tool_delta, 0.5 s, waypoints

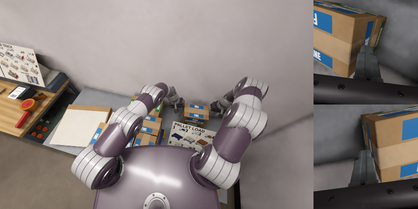R 396 829 433, -17 99 3, -97 -17 16, 0. L 183 836 469, 45 89 -8, -87 46 15, 0. Base. Head 0 58. Camera 995, 0 85 53, 100 0 0

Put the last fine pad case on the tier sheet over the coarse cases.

R500518488500500500500 L500480494500500500500 B500500500 E499500
